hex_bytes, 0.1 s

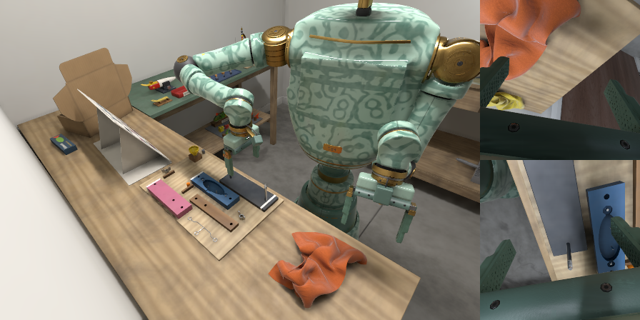R -25 541 666, 0 100 0, -70 0 -71, 110. L 276 533 387, -20 91 -37, 88 0 -48, 110. Base. Camera 677, -4 62 78, 100 7 0

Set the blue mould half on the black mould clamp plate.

7EA80E8038018008E34F2800800800800800800000800800800
